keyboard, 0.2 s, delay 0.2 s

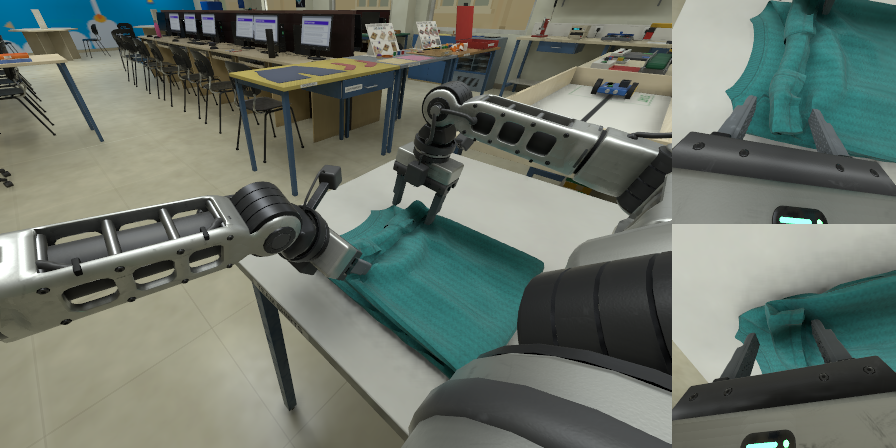R 160 327 485, -7 99 8, 69 11 -71, 71. L 17 325 348, 43 73 53, 69 11 -71, 70. Base. Head -43 37. Camera 1176, 0 60 80, 100 0 0

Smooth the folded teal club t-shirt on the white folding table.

R> r1 i1 j1 L> d1 r1 i1 j1
